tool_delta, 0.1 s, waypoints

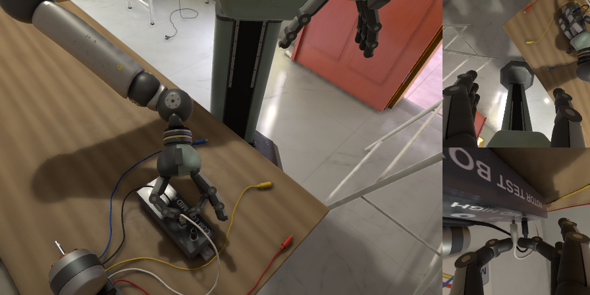R -35 560 260, 13 45 -88, 99 -1 14, 6, tips 0 -14 129, 23 78 145, 0 10 131, -23 78 145. L 212 288 484, 0 100 0, -100 0 -7, 126, tips 0 76 145, 23 -74 147, 0 -74 147, -23 -74 147. Base. Camera 634, 6 78 62, 100 -7 0

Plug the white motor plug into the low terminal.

R504500501500500500494t500517488i500499500m500475480r500500500 L501500500500500500500 B500500500
